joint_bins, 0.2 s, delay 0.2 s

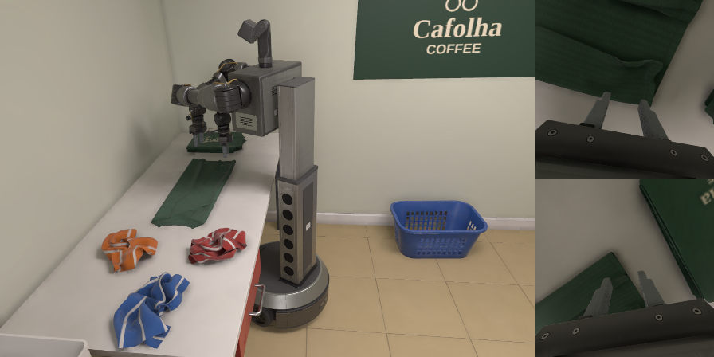R joints 92 -3 -123 73 -57 5 -17, 574 -23 917, 11 2 -99, 12 -99 -1, 43. L joints 84 -8 -114 102 -68 -10 49, 367 -25 889, 0 0 -100, 49 -87 -1, 47. Torso joints 827. Base. Camera -942 1428 1723, 51 -72 -46, -83 -56 -4

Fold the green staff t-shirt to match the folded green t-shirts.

124 121 123 120 135 130 109 101 127 122 128 117 128 131 122 109 128 128 128 128
